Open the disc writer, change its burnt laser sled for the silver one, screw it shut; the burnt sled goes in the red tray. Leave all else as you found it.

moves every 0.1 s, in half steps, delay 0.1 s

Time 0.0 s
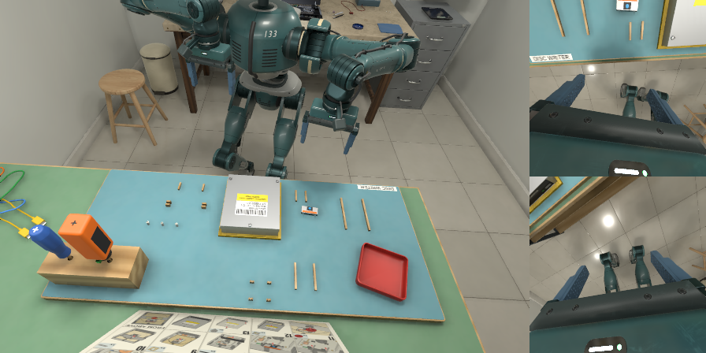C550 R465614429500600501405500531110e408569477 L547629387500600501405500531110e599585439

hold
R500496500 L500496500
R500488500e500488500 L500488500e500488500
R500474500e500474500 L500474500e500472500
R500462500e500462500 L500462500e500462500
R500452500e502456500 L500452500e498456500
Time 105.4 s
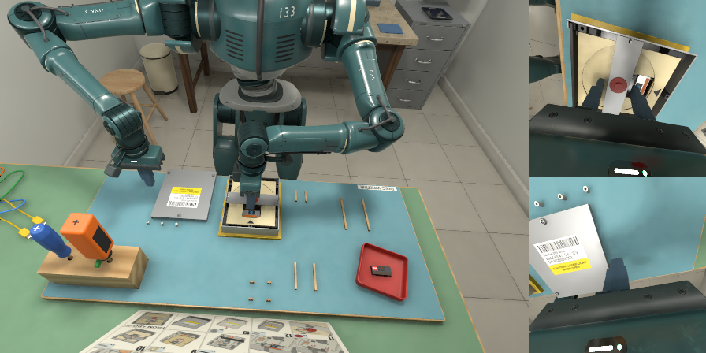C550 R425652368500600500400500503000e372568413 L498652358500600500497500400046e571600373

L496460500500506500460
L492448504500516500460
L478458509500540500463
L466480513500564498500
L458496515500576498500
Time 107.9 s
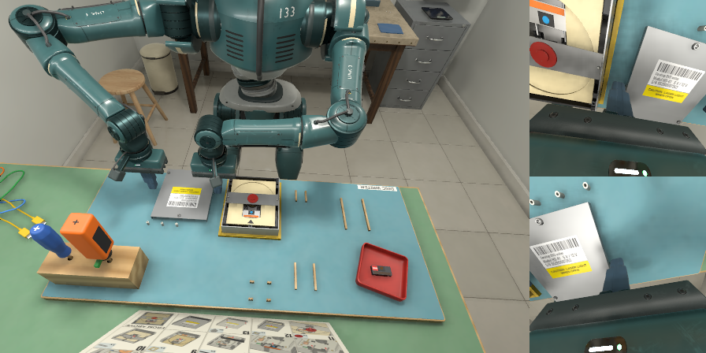C550 R427657368500600500400500503000e373569411 L474657366500600501400500503000e548594370

R512516500 L490518498
R516506499 L486506500
R518500497 L484500501
R516500499 L484498503
R516496499500500498500 L484496501
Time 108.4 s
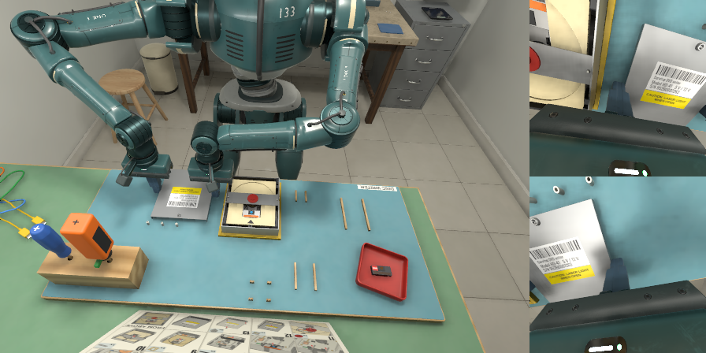C550 R429660368499600500400499503000e375571408 L472660366502600500400502503000e545596371

R516494499 L484494503
R516488499 L484488503
R516484499 L484482505
hold
hold
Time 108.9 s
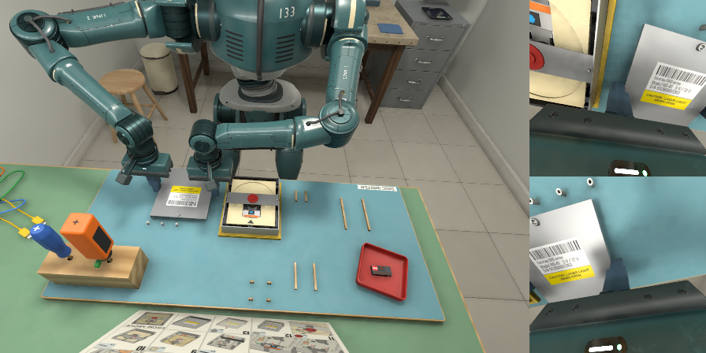C550 R429658368497600500400497504000e375570407 L472659366503600501400503503000e544595371

hold
R520472501 L488470502
R526448501 L494446502
R540434497e506470492 L508432500
R556438492e517472473 L524436497
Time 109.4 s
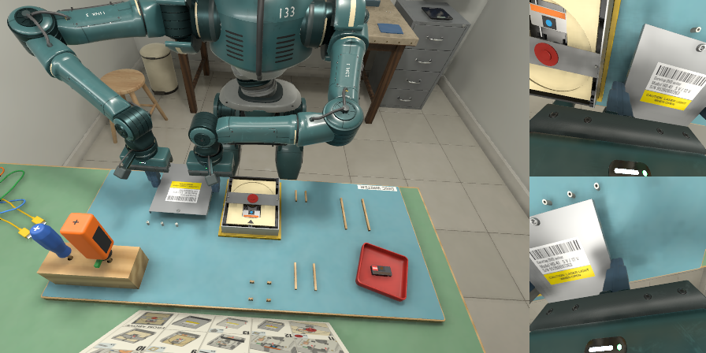C550 R430653368497600500400497504000e375568408 L473654366503600500400503503000e546593370

R582456485e532480449 L550456488
R603480479e554490424 L571478482
R615494476e569496414 L583492477
R617496476e577498417 L585494477500500506500
R615496476 L585494479
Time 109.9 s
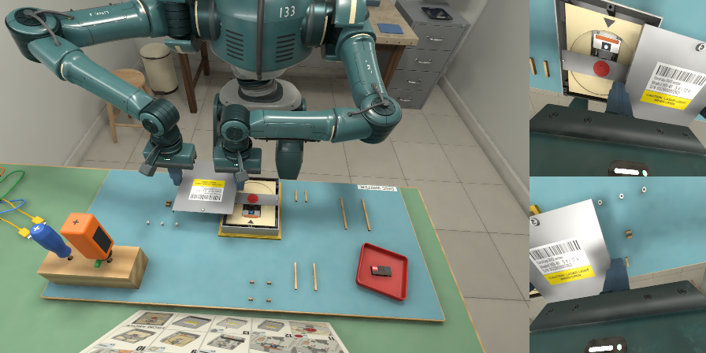C550 R450645363497600500400497504000e385564394 L493645361503600500400503503000e563588368

R609496479 L579496481
R596502485 L566502486
R578510492 L548510492
R558510496 L526510499
R540508499 L510506502
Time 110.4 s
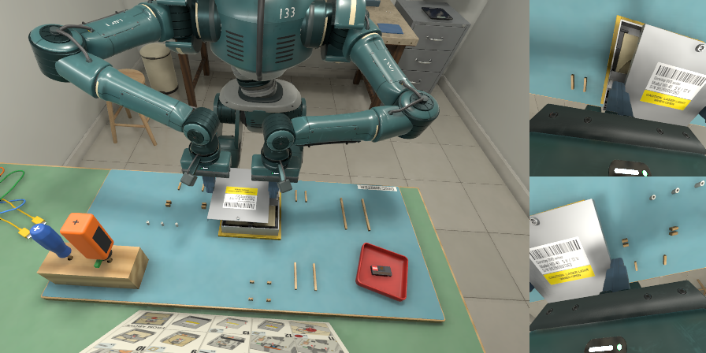C550 R471646359497600501400497504000e403565379 L513647357502600500400502502000e584588372

R528502499
L488498502
hold
hold
hold
R524494495496496498500 L492498500498500510500
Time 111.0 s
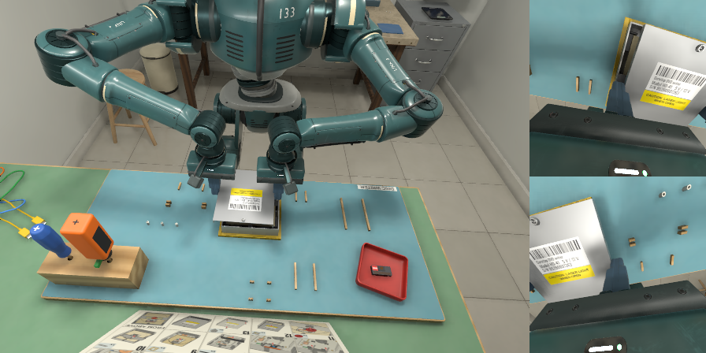C550 R473648359497600501400497504000e406566378 L516648357503600500400503502000e587588374

R532492491496494502500 L500500498496498514500
R538490493496496502500 L508502498498498514500
R536492497498498500500 L506502500500500512500
R528496499 L496502502500502510500
R520502499500498496500 L490502500
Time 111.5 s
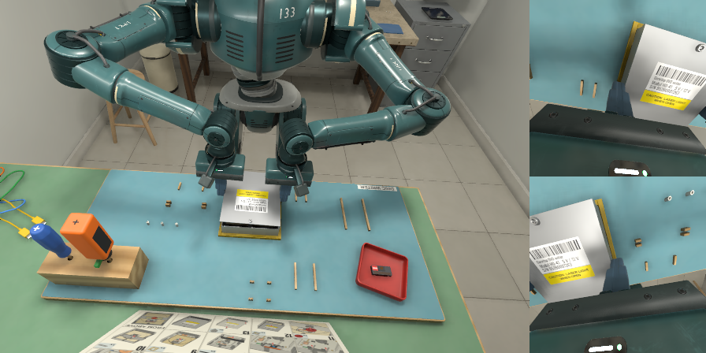C550 R477647358493600499400493502000e412566375 L519649357498600499400498501000e593589377

R516504501 L486502500
R514504502 L484502501500500506500
L482498503
R510500500 L480496503
R512502500498500492500 L480494503500502502500
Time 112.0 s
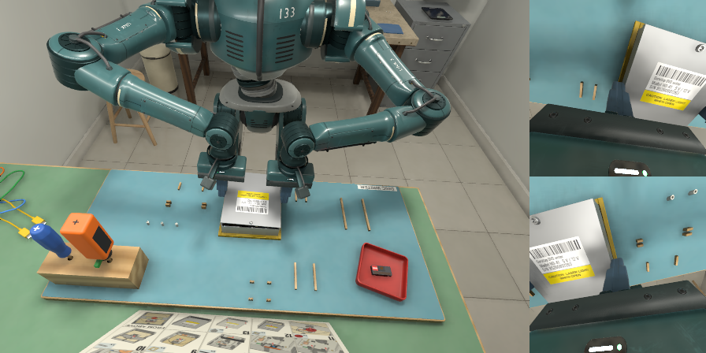C550 R477648358492600499400492502000e413566374 L520651357497600499400497501000e594589377

R514504502498500488500 L482494501500502500500
R514504500 L484494501500502500500
R516502499500498490500
R516502499 L486496502500500504500
R516500501 L486498502
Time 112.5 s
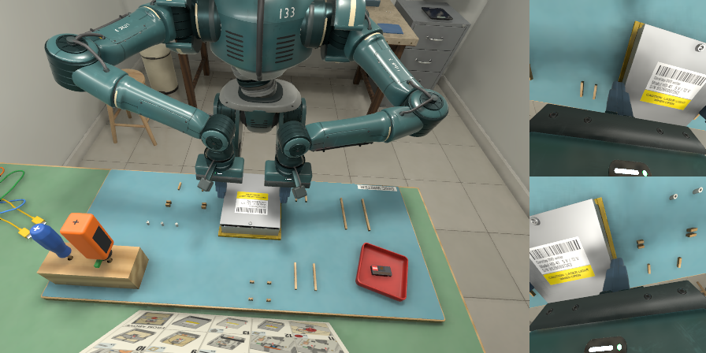C550 R477650358495600499400495502000e411568375 L520651357500600500400500501000e592589376

R516500501 L484500503
R516502501 L484502503
R516502499 L484502501
R514502500 L484502501
R514502500 L484502501
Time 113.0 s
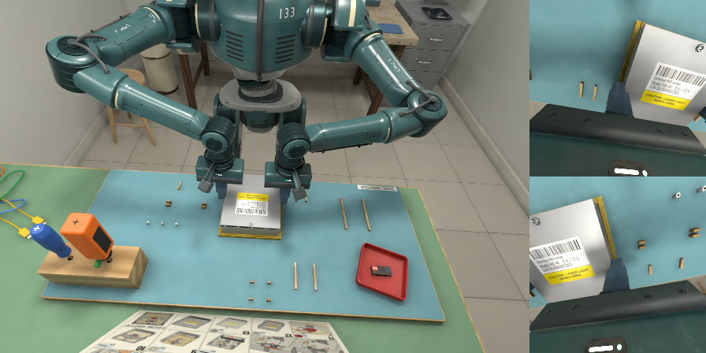C550 R477651358495600499400496502000e411568375 L520652357501600500400501501000e591589376

R514504502 L484500503498502506500
L484500503
R516498501
R516498499
hold
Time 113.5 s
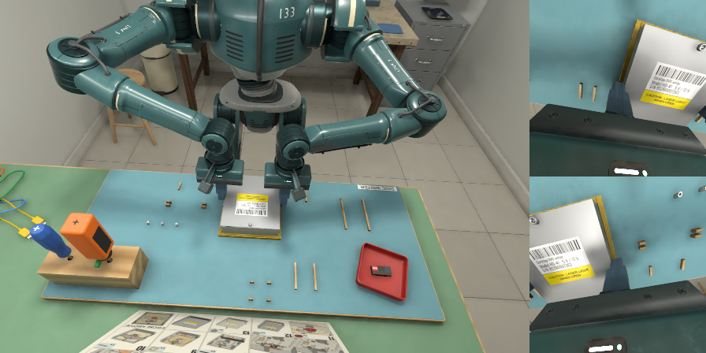C550 R477652358496600499400496502000e411569375 L520653357501600499400501501000e591590376

hold
hold
R504496500 L498498500
R492492500 L508492500
R488470500 L512470500
R486446498500504498540e476466513 L512450498500500504500
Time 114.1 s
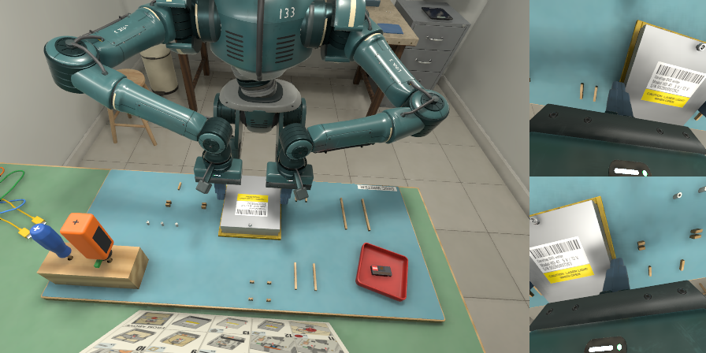C550 R476651358497600499400497502000e410569376 L521652357499600499400499502000e593590377

R473436479500520498540e473458517 L509450484501500520500
R459438459500540498540 L507464470501500540500
R450436446500552498540 L509470460502500552500
R448432444500556500540 L509466456502502556500
R446430442500558500540 L511464456502502558500
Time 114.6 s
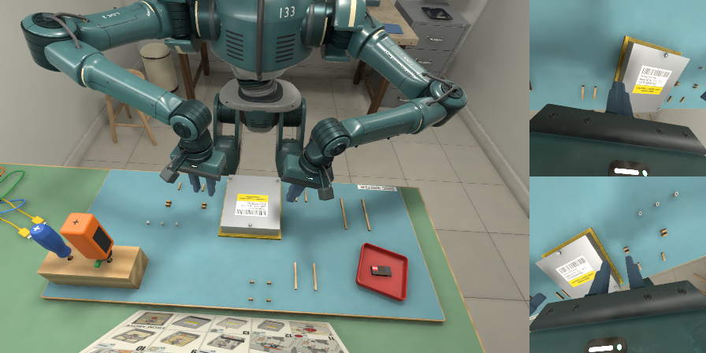C550 R467634349499600499405499530033e402560380 L523641350470595500405470502000e604587384

R444430440500558498500 L511464454502502558500
R444432440500558498500 L511462454502500558500
R446432442500558500500 L511460454502500558500
R446432442500558500500 L513460456502500556500
R446432442500556498500 L513462460502502554500
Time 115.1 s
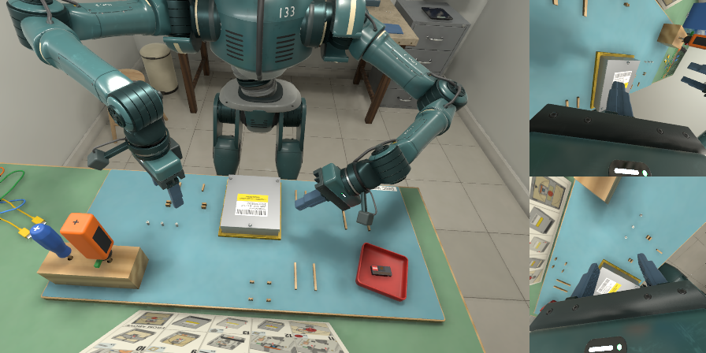C550 R454618335499600500430499571068e398554384 L525632340429571502429429501000e614593395

R444432440500556498500 L513466464502502548500
R444436440500556500500 L511472470501500540500
R442446438498556500500e522478491 L507478478499500530500
R442460440498552500500e526484487 L504486488499500518500
R444476448500542500500e526494485 L500494494500500508500
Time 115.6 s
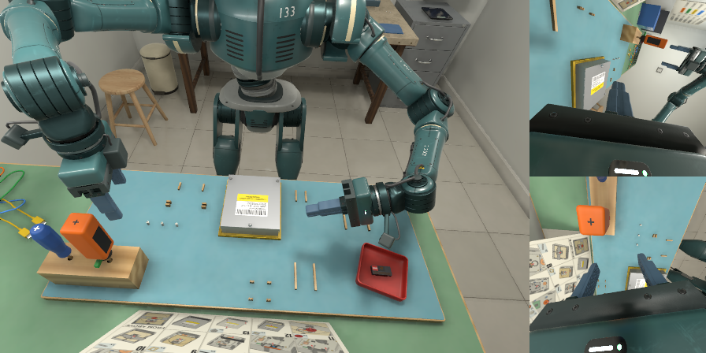C550 R438600317500600500480500598068e401549384 L528623330407536502464407501000e611601397

R453490455500534500500
R467498467498524500500
R479500481498514502500
hold
R496500496
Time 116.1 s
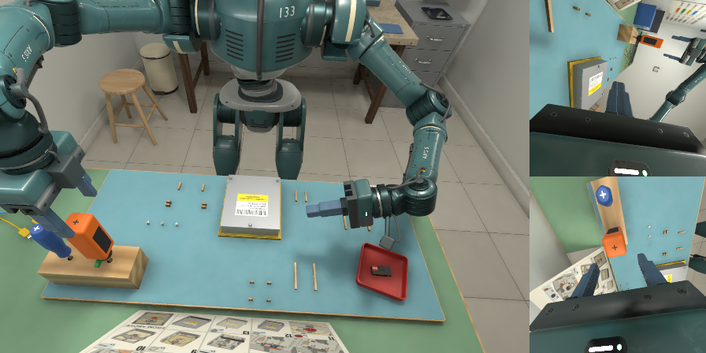C550 R429598309500600500503500600068e406549381 L528623330406534502466406501000e611602397

hold
R500500500
hold
hold
hold
R490518500500498500490
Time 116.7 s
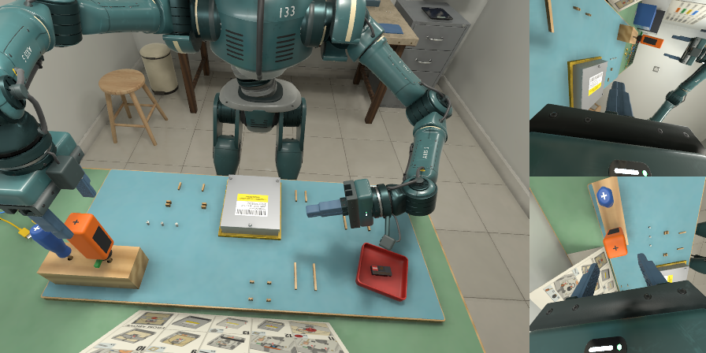C550 R428598308500600500503500600068e407549380 L528623330406534502466406501000e611602397

R482538501500496500500
R478562501 L500500500
R482574499500496502500
R488580500
R496576500500498500494
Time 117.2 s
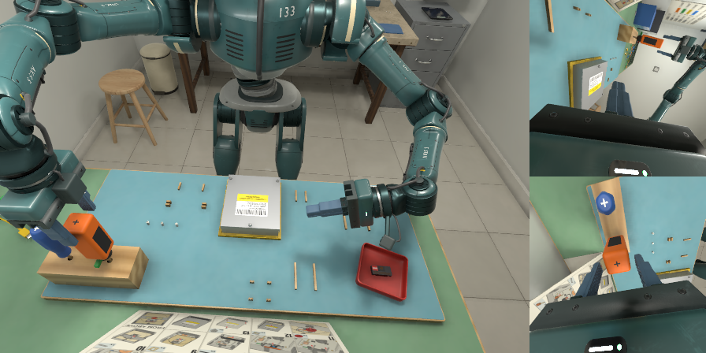C550 R425607309499600500501500600058e404554381 L528623330406534502466406501000e611602397

R500558500
R500536500
R500516500
hold
hold
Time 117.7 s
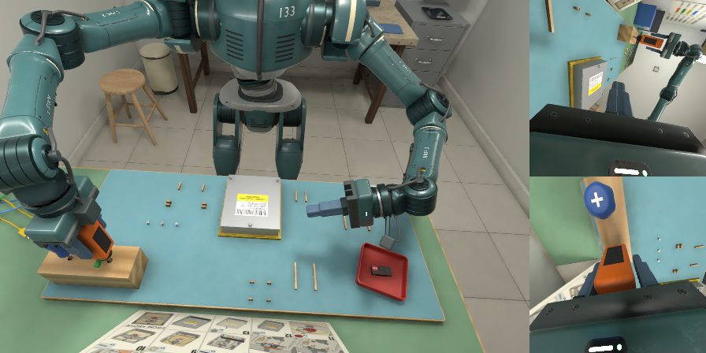C550 R424622309499600500500500600052e402560380 L528623330406534502466406501000e611602397

R500500500500502500460
R500500500500500500460
R500500500500500500460
R500500500500500500460
R500500502500500500490
R500500502502500500490
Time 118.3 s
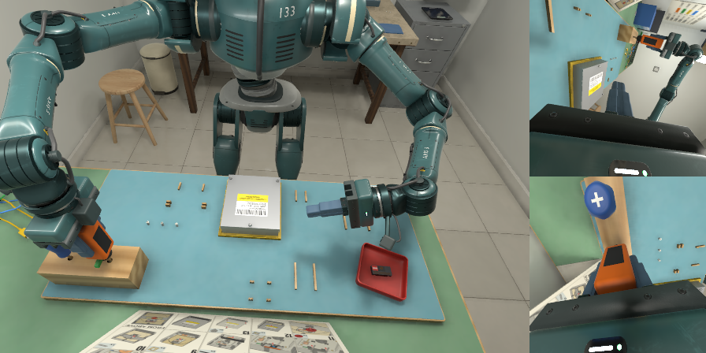C550 R424623308499600499500501600042e402560380 L528623330406534502466406501000e611602397

R500500500502500500490
hold
hold
hold
R500470502
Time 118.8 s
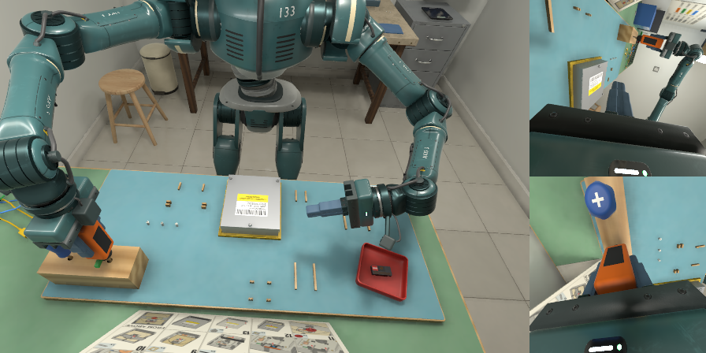C550 R424623308499600499500501600042e402560380 L528623330406534502466406501000e611602397

R498438502
R498406502
R504396504
R524414511e512454506
R553444520
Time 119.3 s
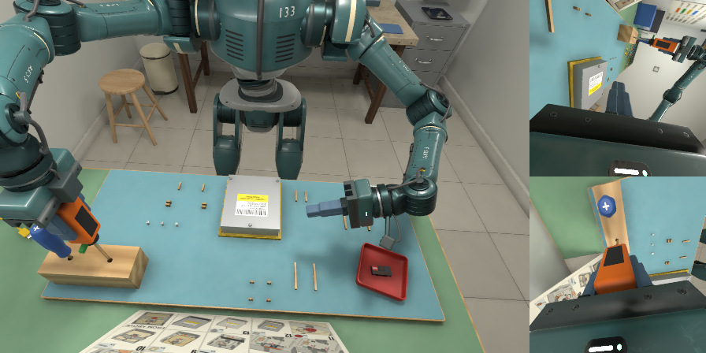C550 R424604309499600500500500600042e403553381 L528623330406534502466406501000e611602397

R581480529500502500500
R601500535
R607512539
R609512541
R609512541
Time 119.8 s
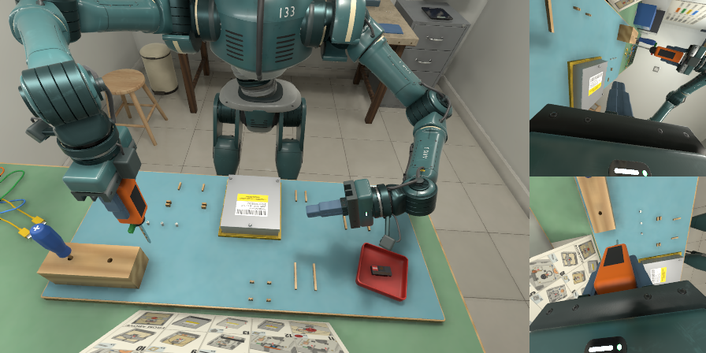C550 R447601317499600500501500600042e406548381 L528623330406534502466406501000e611602397

R611512540500502498500
R607512539e545490483
R609512541e553486482
R607512541
R605512539500502500500
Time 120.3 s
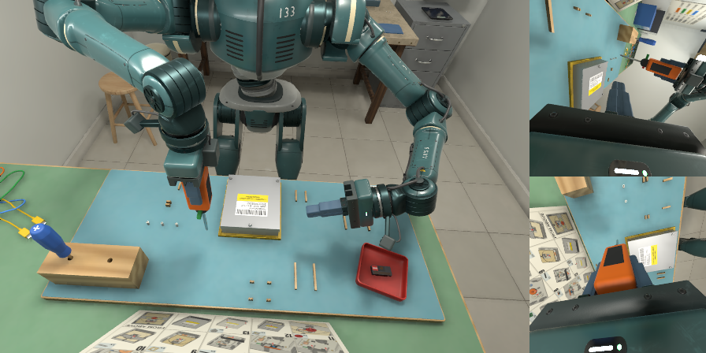C550 R473605327500600500502500600042e417546377 L528623330406534502466406501000e611602397

R591510533
R577508528
R553504520
R532502513
R514498506
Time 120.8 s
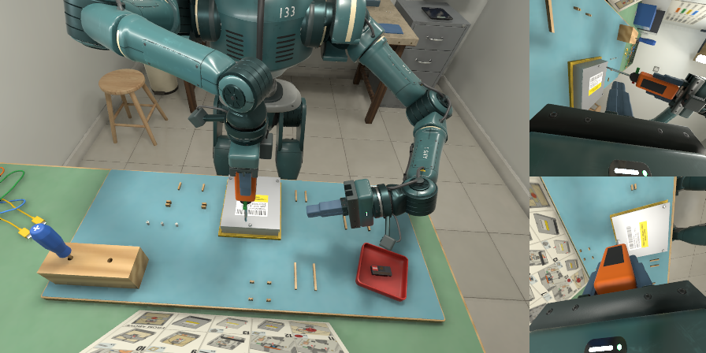C550 R496608335499600500503500600042e431546373 L528623330406534502466406501000e611602397

R504498502
hold
hold
hold
R504506500 L476496493
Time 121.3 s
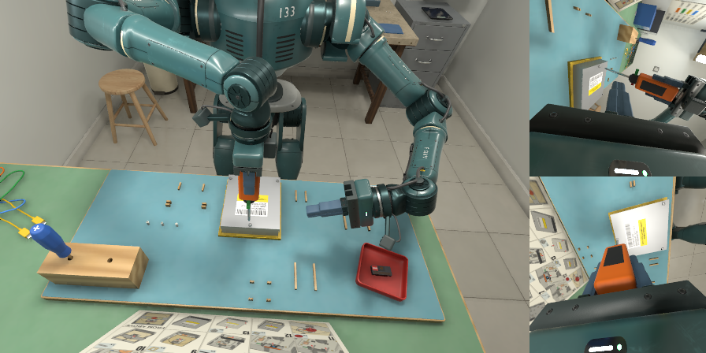C550 R497608336500600500503500600042e432546373 L528623330406534502466406501000e611602397

R506514500 L448492486
L423488478
L411488475
R502498500 L407492477
L407502483
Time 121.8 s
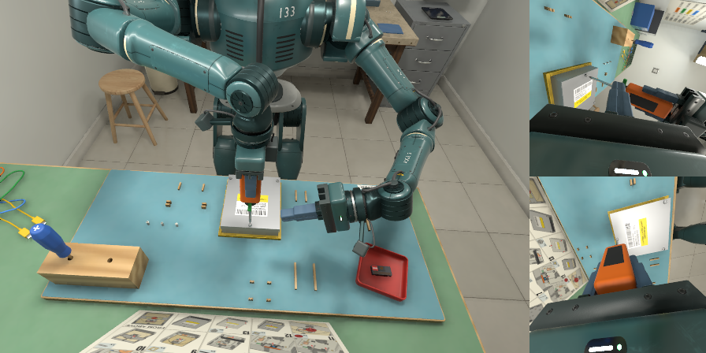C550 R498610336500600500503500600042e433547373 L512621325406534503466406501000e603603390

L424512492
L440514502e469504483
L464512511
L483506517
L497504522
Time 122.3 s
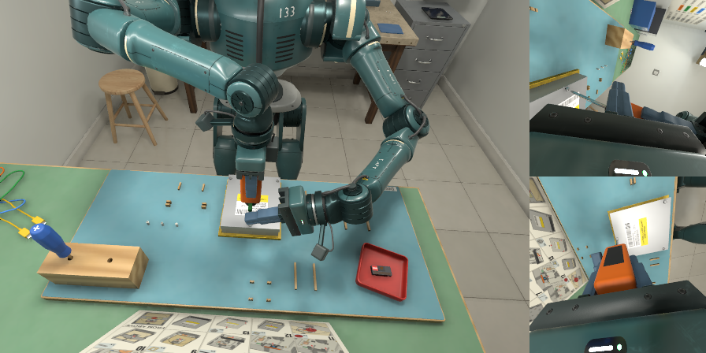C550 R498610336500600500503500600042e433547372 L496623324406534503466406501000e592604383

L501500524
L501500518
R498498498 L500500506
L504498488
L511496476
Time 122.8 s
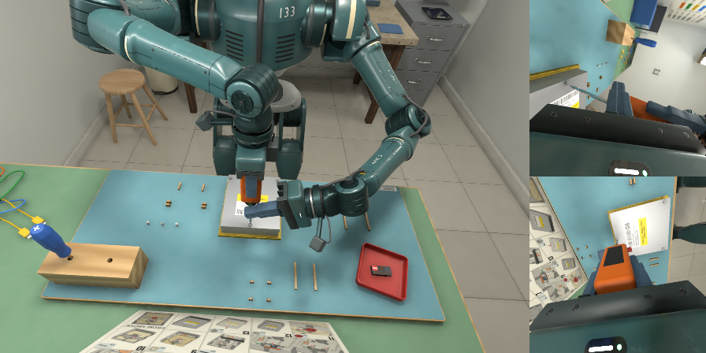C550 R498610336500600500503500600042e433547372 L495624328406534502466406501000e595605385

L537484479
L568474488500500500540
L592466495500500500540
L598464497500500500540
L590468497500502500540
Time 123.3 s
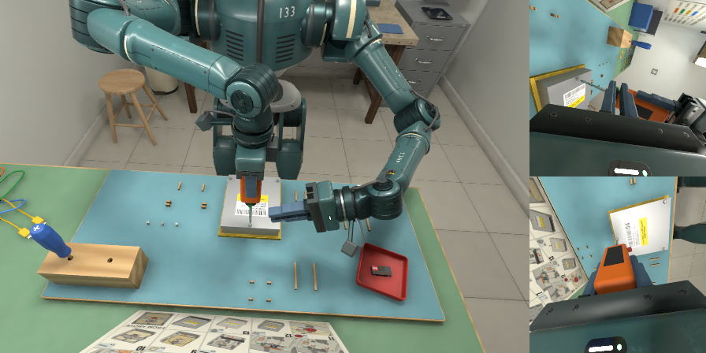C550 R498610336500600500503500600042e433547372 L511618324406534502466406501013e599602387

L574472498500502500540
L550480498500500500540
L530490501500500500535
L514496502
hold
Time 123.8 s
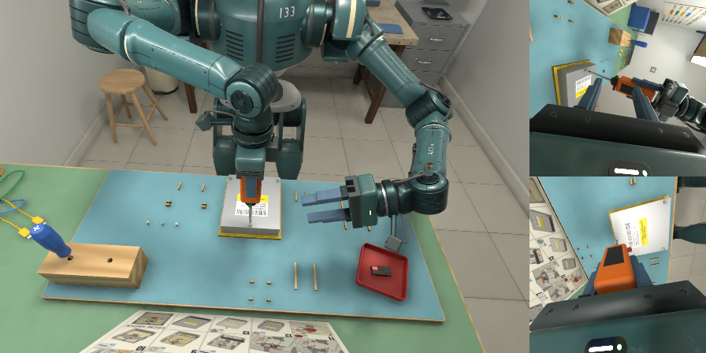C550 R498610336500600500503500600042e433547372 L526613324406534503466406501058e607598391

L500500500
hold
hold
R500504500
R500510500
R500512500
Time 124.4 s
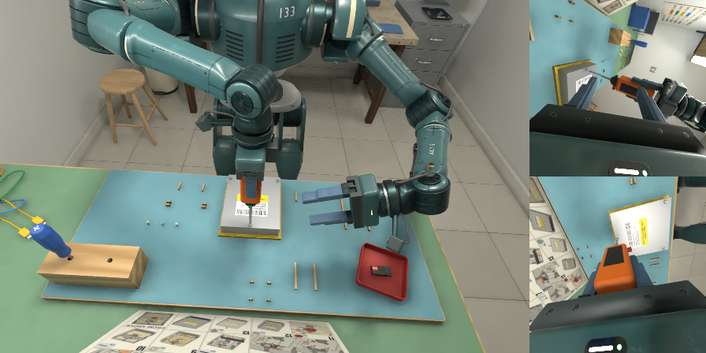C550 R498611336500600500503500600042e433547372 L526613324406534503466406501070e607598391

R500512500
R500512502
R500516500
R500516500
R500518500
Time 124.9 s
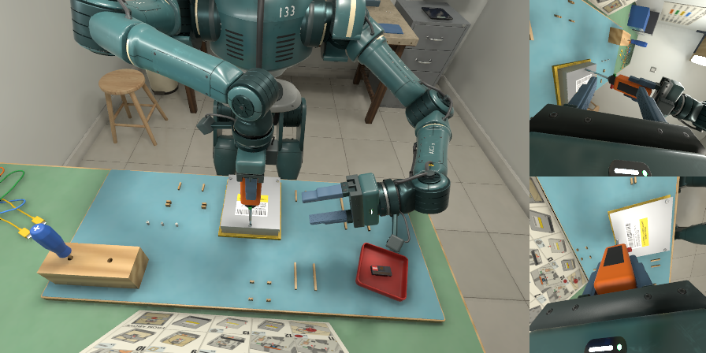C550 R498612336499600499503501600042e433548372 L526612324406534503466406501070e607598391

hold
R500516500502500498500
hold
hold
hold
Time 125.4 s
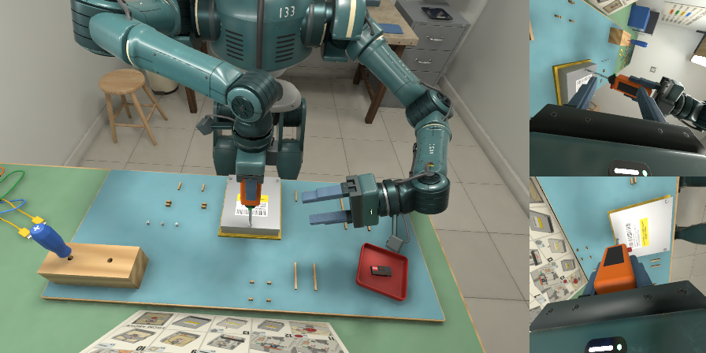C550 R498612336499600500503500600042e433548372 L526612324406534503466406501070e607598391

R500516500
hold
R500516500
hold
hold
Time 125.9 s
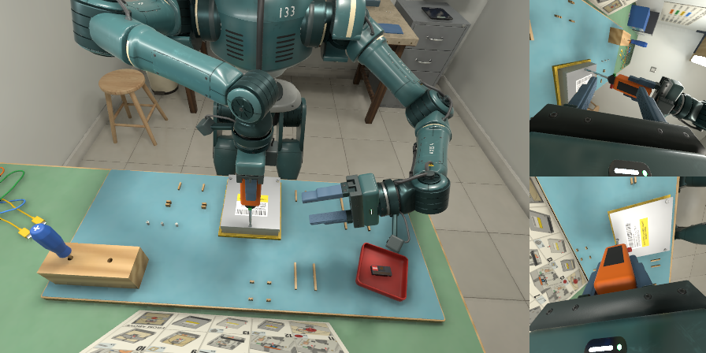C550 R498612336500600500503500600042e433548372 L526612324406534503466406501070e607598391

R500516502
hold
R500516500
R500516500
hold
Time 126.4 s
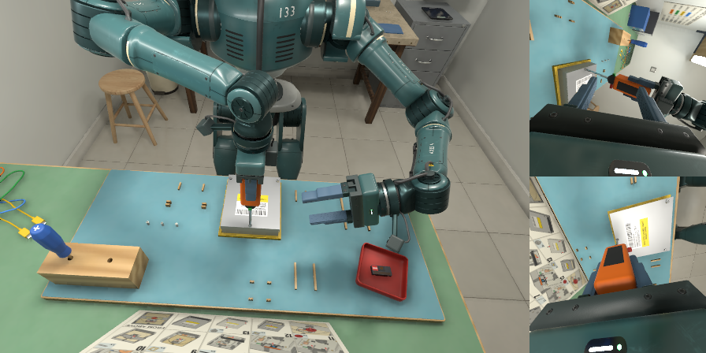C550 R498613336500600500503500600042e433548372 L526612324406534503466406501070e607598391

hold
R500518500
hold
hold
R500516502
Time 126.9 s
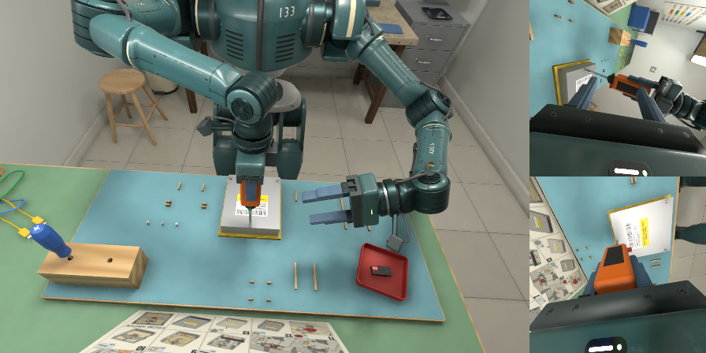C550 R498613336500600500503500600042e433548372 L526612324406534503466406501070e607598391

R500516502
hold
hold
hold
hold
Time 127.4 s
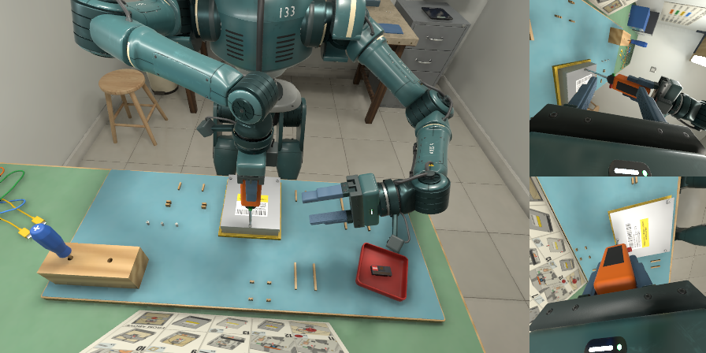C550 R498613336499600499501501600042e433549372 L526612324406534503466406501070e607598391

hold
hold
hold
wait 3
R500510500502500498500
R500502500502496500500
